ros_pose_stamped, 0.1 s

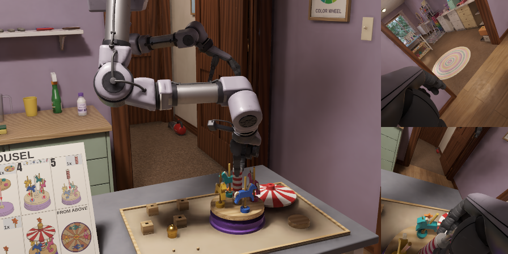R 317 -282 164, -6 2 -100, 24 97 0, 18, tips 14 27 124, 22 61 126, 5 60 125, -12 43 56, -28 40 51. L 359 351 311, 7 0 -100, -100 -2 -7, 96, tips 15 12 123, 26 -105 124, 5 -106 125, -16 -106 122, -40 -102 103. Base. Camera 139 -1402 612, 4 96 -28, 100 -5 -2
right_pose: {position: {x: 0.3171, y: -0.2824, z: 0.1641}, orientation: {x: -0.122, y: -0.992, z: -0.006, w: 0.030}}
right_gripper: {position: 0.0179}
right_thumb: {thumb_x: 0.0143, thumb_y: 0.0274, thumb_z: 0.1244}
right_index: {index_x: 0.0216, index_y: 0.0607, index_z: 0.1259}
right_middle: {middle_x: 0.0050, middle_y: 0.0599, middle_z: 0.1249}
right_ring: {ring_x: -0.0118, ring_y: 0.0426, ring_z: 0.0556}
right_little: {little_x: -0.0278, little_y: 0.0403, little_z: 0.0507}
left_pose: {position: {x: 0.3591, y: 0.3512, z: 0.3107}, orientation: {x: -0.713, y: 0.701, z: -0.028, w: 0.025}}
left_gripper: {position: 0.0960}
left_thumb: {thumb_x: 0.0150, thumb_y: 0.0120, thumb_z: 0.1231}
left_index: {index_x: 0.0259, index_y: -0.1054, index_z: 0.1244}
left_middle: {middle_x: 0.0050, middle_y: -0.1062, middle_z: 0.1253}
left_ring: {ring_x: -0.0161, ring_y: -0.1063, ring_z: 0.1217}
left_little: {little_x: -0.0397, little_y: -0.1020, little_z: 0.1032}
base: {forward: 0.0000, left: 0.0000, turn_left: 0.000}

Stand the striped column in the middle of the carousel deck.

right_pose: {position: {x: 0.3173, y: -0.2825, z: 0.1631}, orientation: {x: -0.122, y: -0.992, z: -0.005, w: 0.029}}
right_gripper: {position: 0.0167}
right_thumb: {thumb_x: 0.0143, thumb_y: 0.0262, thumb_z: 0.1244}
right_index: {index_x: 0.0216, index_y: 0.0617, index_z: 0.1259}
right_middle: {middle_x: 0.0050, middle_y: 0.0610, middle_z: 0.1249}
right_ring: {ring_x: -0.0116, ring_y: 0.0421, ring_z: 0.0556}
right_little: {little_x: -0.0274, little_y: 0.0395, little_z: 0.0513}
left_pose: {position: {x: 0.3590, y: 0.3511, z: 0.3107}, orientation: {x: -0.713, y: 0.701, z: -0.028, w: 0.025}}
